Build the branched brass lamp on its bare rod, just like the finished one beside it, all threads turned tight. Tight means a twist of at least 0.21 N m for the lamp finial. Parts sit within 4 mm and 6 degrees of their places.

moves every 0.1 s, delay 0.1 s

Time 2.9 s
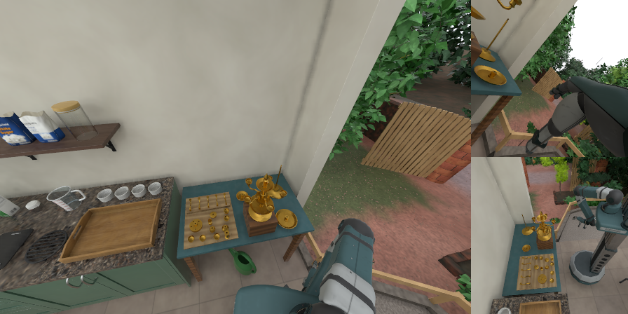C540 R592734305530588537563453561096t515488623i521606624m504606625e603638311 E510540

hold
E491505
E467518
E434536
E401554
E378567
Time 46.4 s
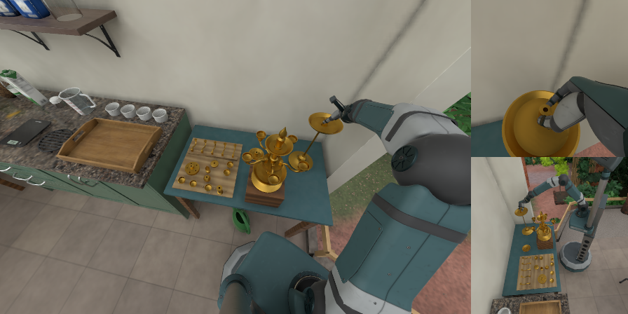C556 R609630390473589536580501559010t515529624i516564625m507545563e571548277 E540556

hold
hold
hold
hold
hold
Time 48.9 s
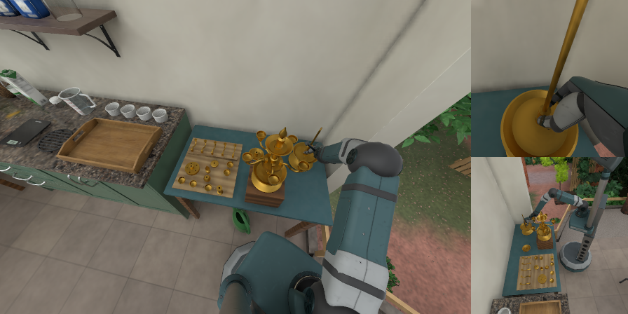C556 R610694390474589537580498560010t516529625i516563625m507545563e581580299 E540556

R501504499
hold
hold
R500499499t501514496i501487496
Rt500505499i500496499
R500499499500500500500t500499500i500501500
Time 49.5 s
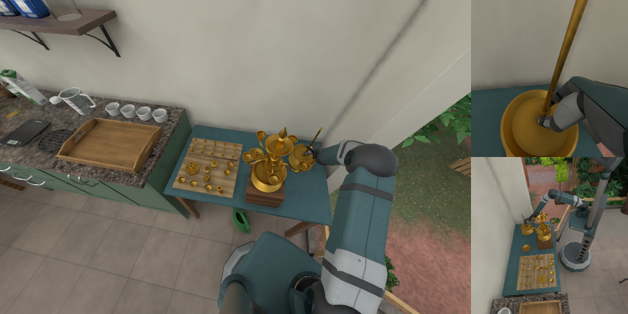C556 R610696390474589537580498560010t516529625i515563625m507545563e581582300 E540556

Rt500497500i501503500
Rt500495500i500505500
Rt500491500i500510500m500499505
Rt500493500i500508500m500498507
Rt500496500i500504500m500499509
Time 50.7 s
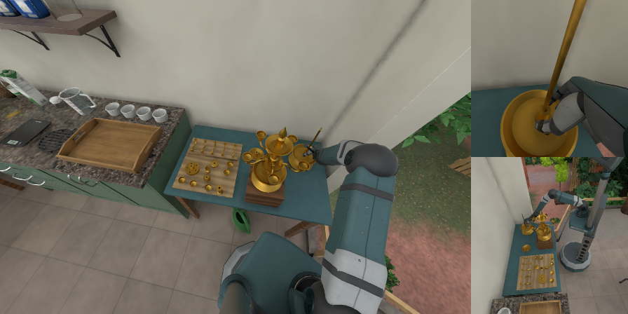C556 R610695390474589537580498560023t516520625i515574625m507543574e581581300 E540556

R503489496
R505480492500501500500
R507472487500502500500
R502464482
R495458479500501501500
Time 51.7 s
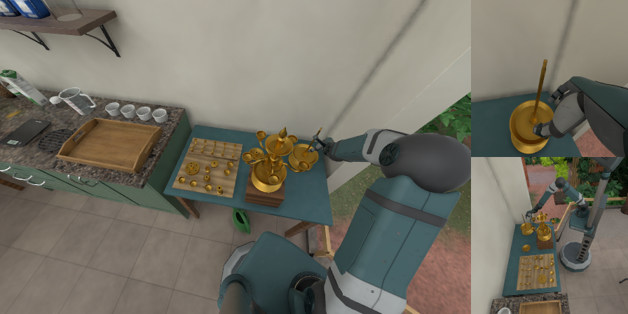C556 R603662376474589538581499559035t515512625i515581625m507543574e573552282 E540556

R478469492499497501500
R484479495499498501500
R490488497
R495495499
hold
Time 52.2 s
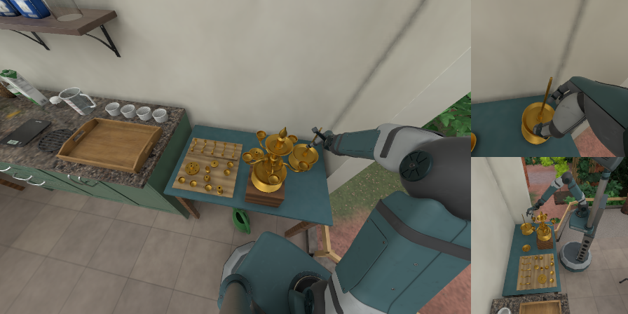C556 R594648371471589536578500563035t515512625i515581625m507543574e567542271 E540556

R499499501500499500500
hold
hold
R500500500500500500500
B499500497
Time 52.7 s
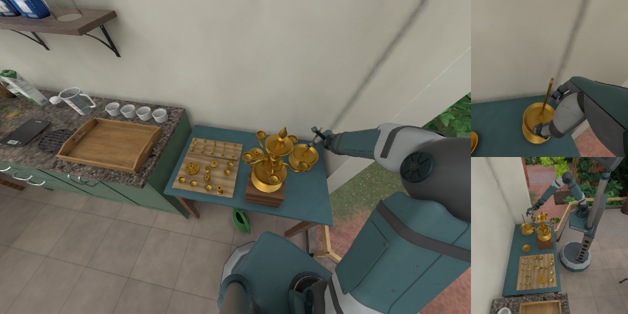C556 R593647371471589535577500563035t515512625i515581625m507543574e566542271 E540556

B498500491
R500500499 B497500483
B496500475
R501500500 B494500469
R501500500 B493500462
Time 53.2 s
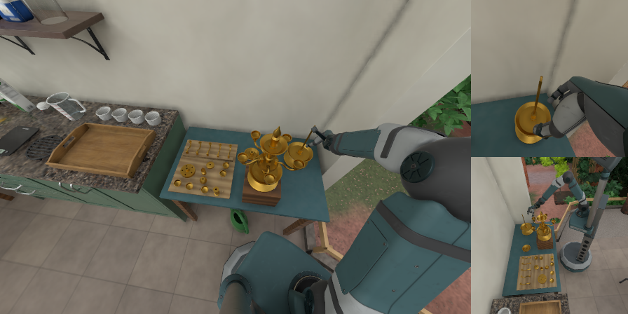C556 R593647371471589535577500563035t515512625i515581625m507543574e566542271 E540556

R501500499 B492500456
B491500450
B490501445
B489501440
B488501435
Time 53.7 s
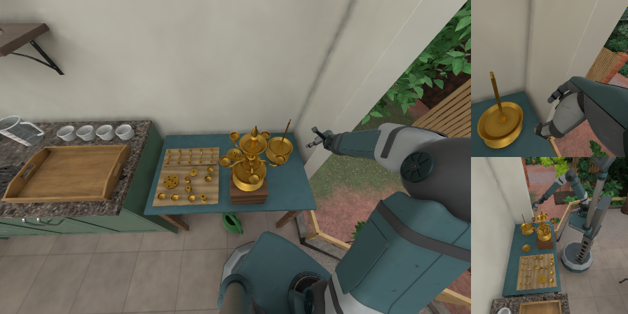C556 R594647371471589535577500563035t515512625i515581625m507543574e566542271 E540556

B487501431
R501500499 B486501427
B485501424
R501499500 B485501421
B485501419
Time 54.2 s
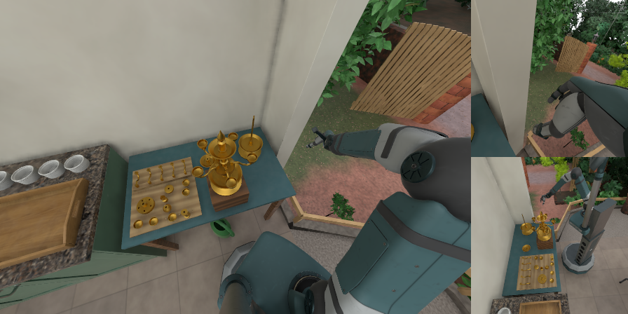C556 R594647371472589535577500563035t515512625i515581625m507543574e565542272 E540556

B485501417
B484501416
B484501415
R500500499 B485501415
B485501416
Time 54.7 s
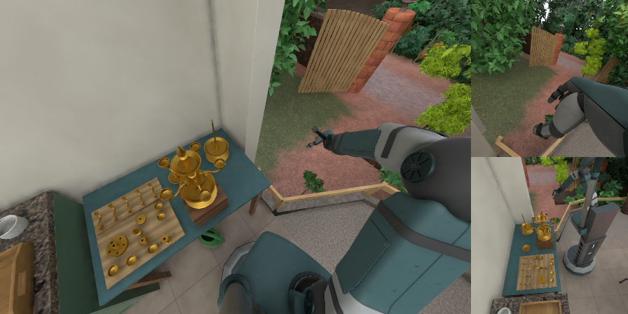C556 R594647371472589535577500563035t515512625i515581625m507543574e567542271 E540556

B485501418
B485501420
B485501422
B486501426
B487501429
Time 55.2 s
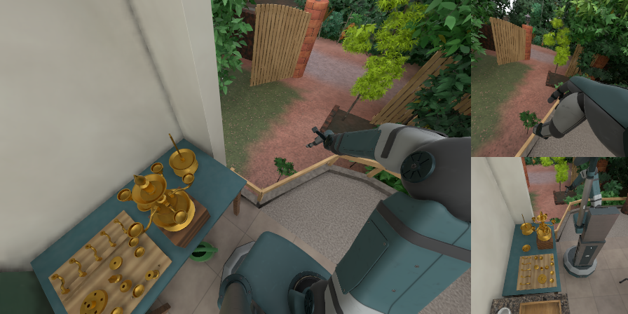C556 R594647371472589535577500563035t515512625i515581625m507543574e566542271 E540556

B488501433
B488501439
R500500500 B489501444
B490501449
B492501455
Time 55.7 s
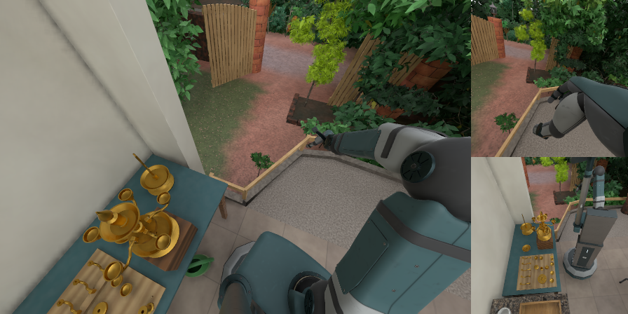C556 R594647371472589535577500563035t515512625i515581625m507543574e566542271 E540556

B493501461
R500500500 B494501467
B495501473
B496501481
R500500500 B497501488
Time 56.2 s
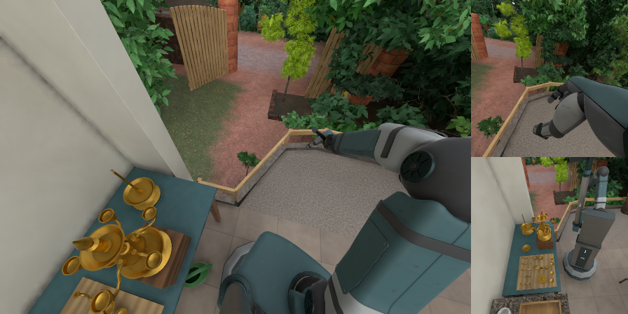C556 R593647371471589535577500563035t515512625i515581625m507543574e566542271 E540556

R499500500
B497500503
B491500514
B483500526
R498498499 B475500539
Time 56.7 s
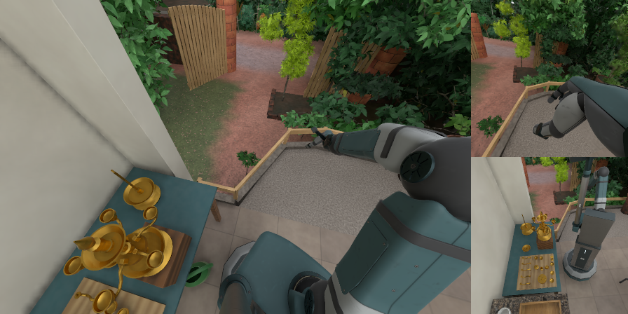C556 R593648371471589535577500563035t515512625i515581625m507543574e567542271 E540556

B469499551
R499500499 B463498561
R499500499 B457497567
R499499499 B453497572
R499498499 B450496576
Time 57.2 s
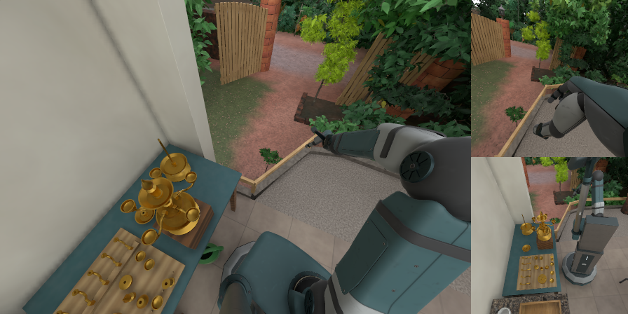C556 R593648371471589535577500563035t515512625i515581625m507543574e569542272 E540556

B449496580
B448496579
B448496578
B450496575
B453496570
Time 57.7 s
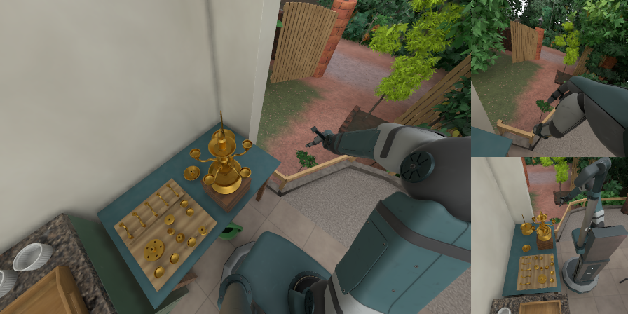C556 R593647371471589535577500563035t515512625i515581625m507543574e566542271 E540556

B457497563
B463497554
B469498546
R501501501 B476498535
B483499524
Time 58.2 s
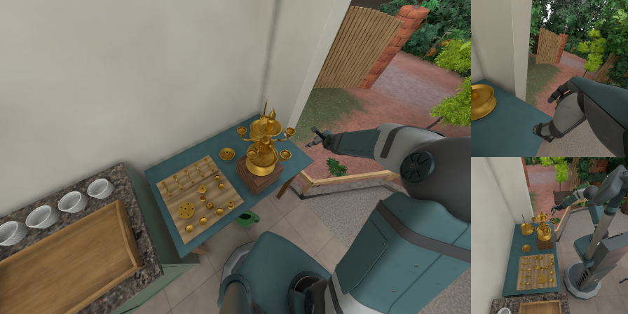C556 R593647371471589535577500563035t515512625i515581625m507543574e568542272 E540556

R502500500 B490499513
hold
hold
hold
hold
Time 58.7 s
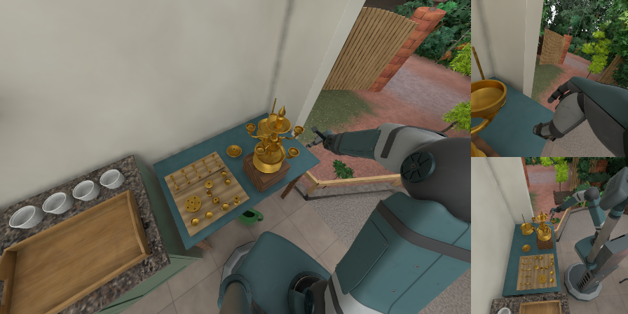C556 R593647371471589535577500563035t515512625i515581625m507543574e566542271 E540556

hold
hold
hold
R499495498 B500500500
R497487496
R494476494500499500500
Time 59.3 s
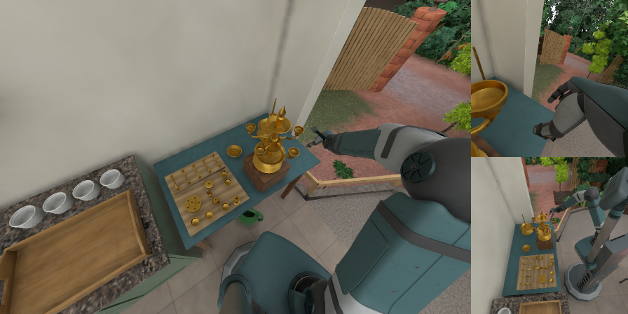C556 R593646370471589535577500563035t515512625i515581625m507543574e565541269 E540556

R491465492
R487454490500498500500
R484446489500497500500
R481442490500497500500
R478442492500496500500
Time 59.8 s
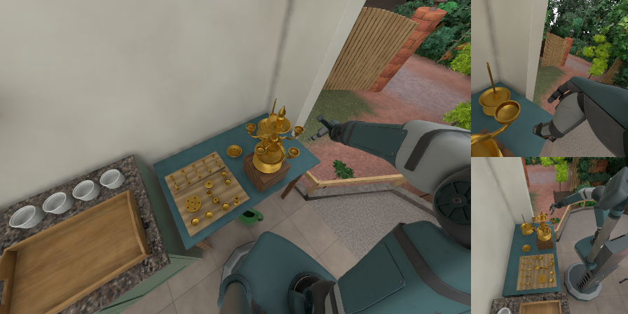C556 R587626366471589535576499565035t515512625i515581625m507543574e560534256 E540556

R473444493500495500500
R468446493500494500500
R462450491500493500500
R456455490500492500500
R450464488500490501500
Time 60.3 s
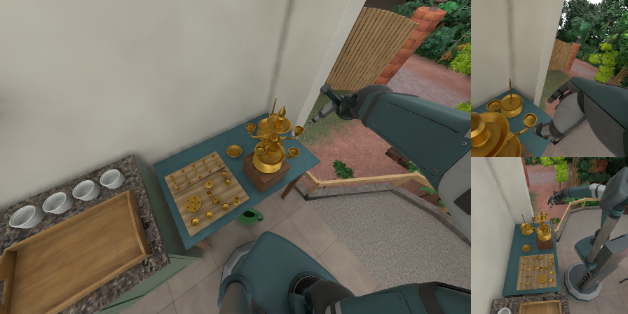C556 R572596362468589532569499573035t515512625i515581625m507543574e553529238 E540556

R445472487500489501500
R441481486500488501500
R438489484500487500500
R437499482500486500500
R438508481500486501500
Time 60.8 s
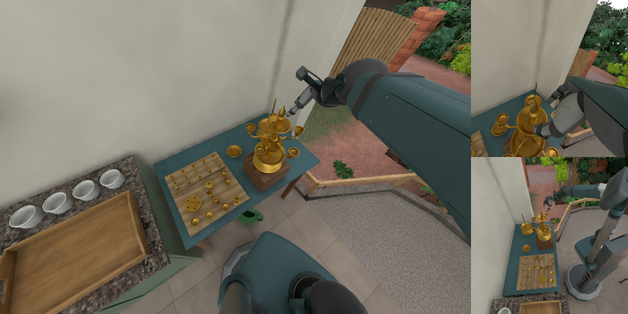C556 R540582353461589524550498587035t515512625i515581625m507543574e551528225 E540556

R439518481499486501500
R442525480499486500500
R446532480500487500500
R449538480500488501500
R453544480499489501500
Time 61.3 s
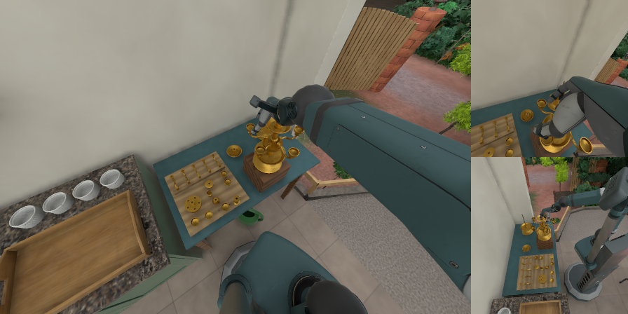C556 R514592343457589515529499596035t515512625i515581625m507543574e552528223 E540556

R458548482499490500500
R462552483499490500500
R465555483500491500500
R469557484500492501500
R472558485500493501500
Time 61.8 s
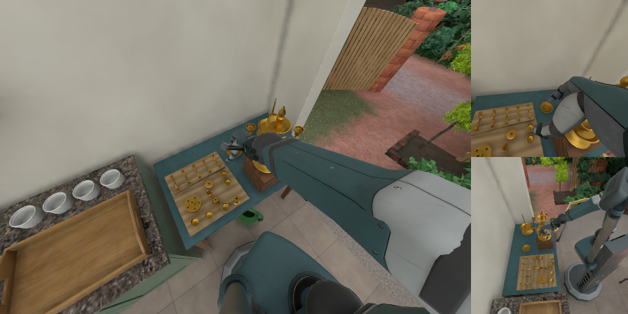C556 R491620333455589505509500600035t515512625i515581625m507543574e547529235 E540556

R475559486500494500500
R477559487500494500500
R480560489500495500500
R482561490500496500500
R485561491500496500500
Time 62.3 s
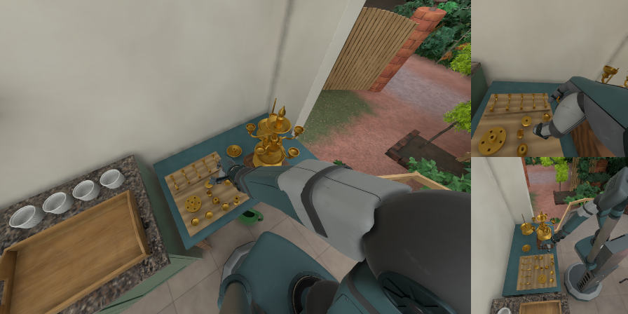C556 R479653326455589499498500600035t515512625i515581625m507543574e531536258 E540556

R487561492500497500500
R490561493500497500500
R492559495
R495552497500499501500
R498542498
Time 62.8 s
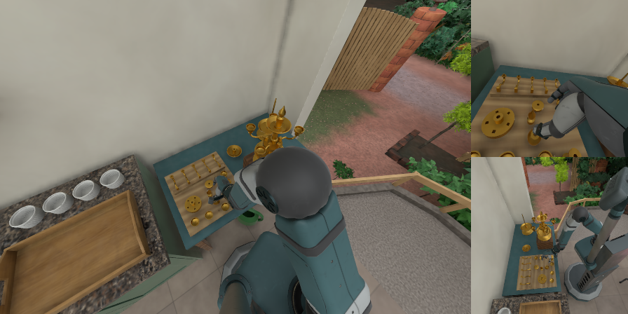C556 R473685323455589496493500600035t515512625i515581625m507543574e514557279 E540556

R500528499
R501517499
R501507500
hold
hold
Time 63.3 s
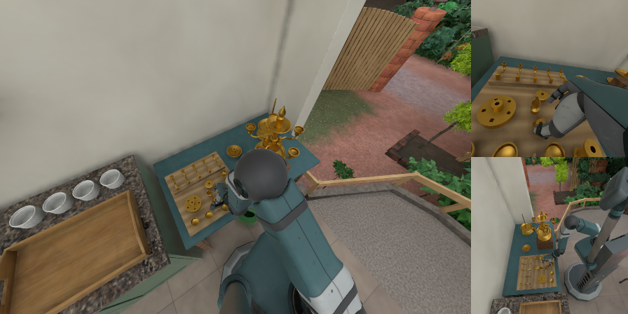C556 R473697322454589497493500600035t515512625i515581625m507543574e510564284 E540556

hold
R500500500
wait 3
R500505500t500501500i500499500
R500511500
R499519500
R499526499
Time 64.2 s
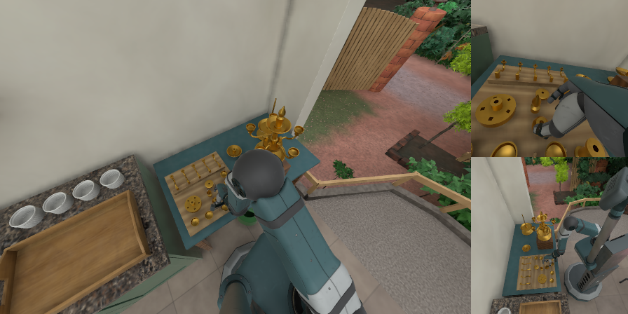C556 R473700322454589497493500600034t515513625i515581625m507543574e509567285 E540556

R500530499
R501529500
R501522500
R501514500
R500507500
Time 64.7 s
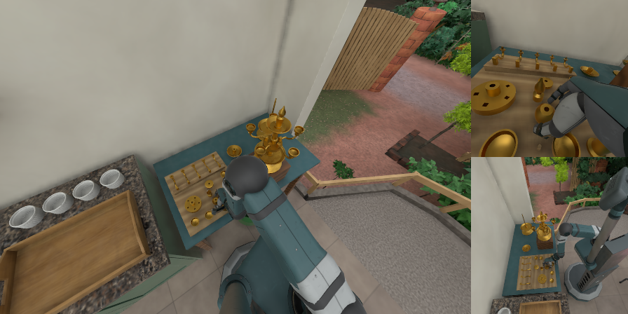C556 R472714322454589496492500600034t515513625i515581625m507543574e505580291 E540556

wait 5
R501500500
hold
hold
hold
Rt500504500i500495500
hold
Rt500504500i500495500
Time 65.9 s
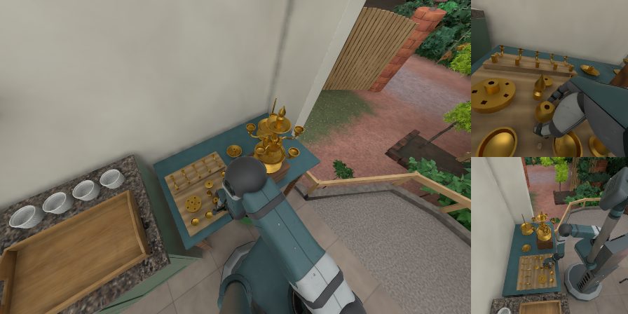C556 R473715322454589497493500600031t516515625i515578625m507543574e505582292 E540556

Rt500504500i500495500
Rt500505500i500495500
Ri499500500
Rt500506499i500495499m500500499
Rt500512498i501488498m500500497
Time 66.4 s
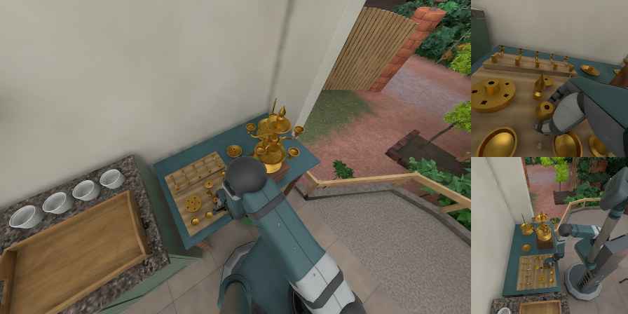C556 R472715322454589497493500600026t516518625i515575626m507543574e505582292 E540556

Rt500517496i502482496
Rt501516496m500500497
Rt501518496i502481496m500500497
Ri502482496m500500497
Rm500500497
Rt501513498i502488498m500500497
Rt500508499i501492499m500500497
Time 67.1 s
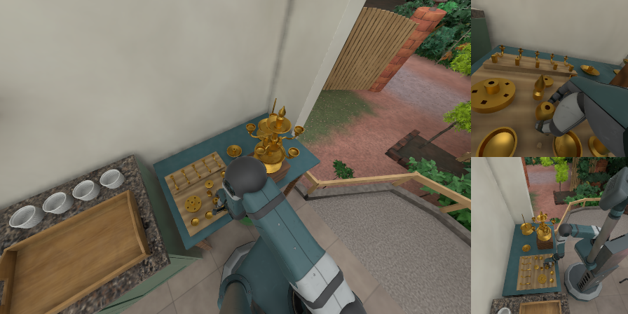C556 R473715322454589497493500600023t515519624i515572625m507543568e505582292 E540556

R500497500m500500497
R500492499500499499500m500500497
R500481499t501510498i501490498m500501498
R500468500t501512498i501488498
R501456501t502513498i502487498m500501499
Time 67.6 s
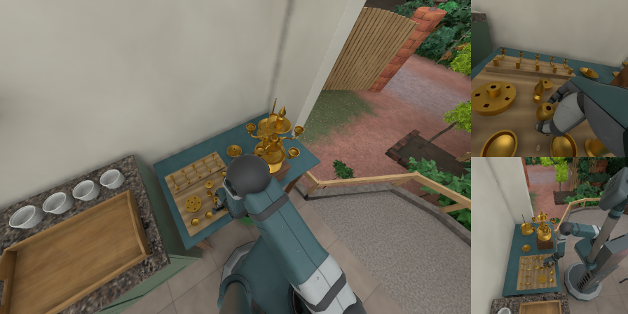C556 R473710322455589496492500600024t515519624i515573625m507544564e506578290 E540556

R503445501500501500500t502515497i502486497m500501499
R506440502500502500500t502517497i502484496
R511438504500503500500t502518496i502482495
R515439505500504500500i502483496
R519440507500505500500
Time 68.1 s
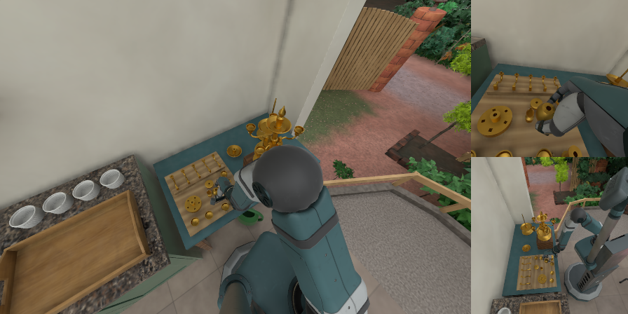C556 R476679324455589498495500600024t515519624i515572625m507545563e517552276 E540556

R522442508499505499500
R525443509499506499500
R528444510500507500500
R531445510500508500500
R533446511499508500500
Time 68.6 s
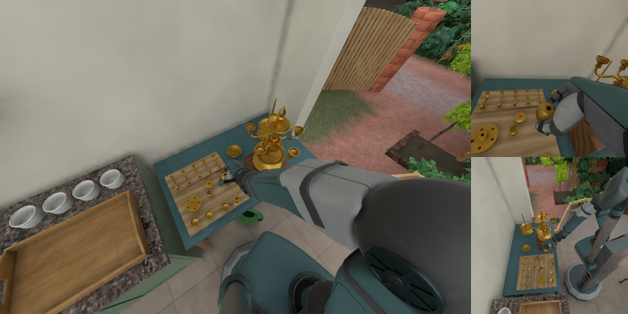C556 R489648328455589503507501600024t515520624i515572625m507545563e537534253 E540556

R536447512500509500500
R538450512500510500500
R540451512500510500500
R542453513500511500500
R545456515500512500500
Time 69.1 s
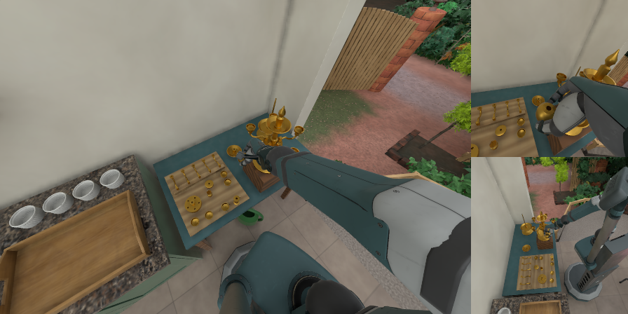C556 R511619335456589511527501596024t515520624i515572625m507545563e551528227 E540556

R548459516500513500500
R551463518500513500500
R554469520501513500500
R556475523501514500500
R558482526501514500500
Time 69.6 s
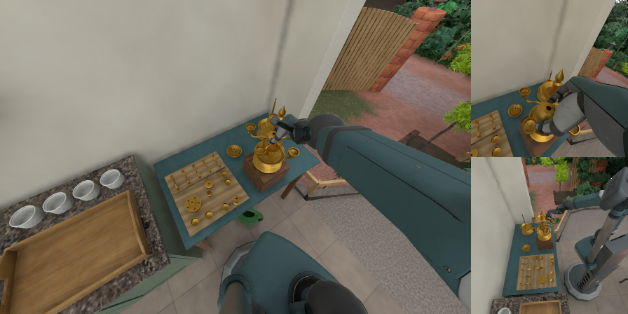C556 R535602343459589521547501588024t515520624i515572625m507545563e551529221 E540556

R559491528501513499500
R559501530501512499500
R558510532500512499500
R555517534500510500500
R552522534501509499500
